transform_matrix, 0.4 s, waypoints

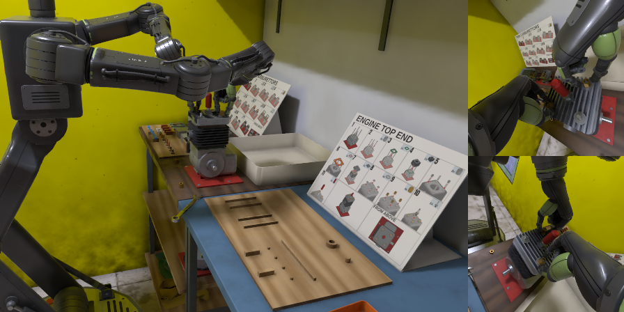R 526 -32 240, -8 4 -100, -49 87 7, 8, tips 15 30 124, 15 64 126, 6 44 74, -10 40 66, -22 39 60. L 452 38 238, 9 1 -100, -70 -71 -7, 7, tips 15 -31 124, 15 -63 125, 6 -42 71, -10 -40 62, -21 -39 58. Base. Camera 102 -1226 559, 34 87 -35, 94 -35 4
right matrix: -0.867 -0.492 -0.083 0.526 -0.496 0.867 0.038 -0.032 0.053 0.075 -0.996 0.240; gripper: 0.008; thumb: 0.015 0.030 0.124; index: 0.015 0.064 0.126; middle: 0.006 0.044 0.074; ring: -0.010 0.040 0.066; little: -0.022 0.039 0.060
left matrix: 0.707 -0.702 0.088 0.452 -0.705 -0.709 0.006 0.038 0.058 -0.066 -0.996 0.238; gripper: 0.007; thumb: 0.015 -0.031 0.124; index: 0.015 -0.063 0.125; middle: 0.006 -0.042 0.071; ring: -0.010 -0.040 0.062; little: -0.021 -0.039 0.058
base: 0.000 0.000 0.000

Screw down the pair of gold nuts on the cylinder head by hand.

right matrix: -0.861 -0.503 -0.079 0.525 -0.507 0.862 0.034 -0.033 0.051 0.070 -0.996 0.240; index: 0.015 0.063 0.126; ring: -0.010 0.040 0.065; little: -0.021 0.039 0.060
left matrix: 0.718 -0.691 0.083 0.451 -0.694 -0.720 0.010 0.037 0.053 -0.065 -0.996 0.238; middle: 0.006 -0.042 0.073; ring: -0.010 -0.040 0.066; little: -0.021 -0.039 0.060
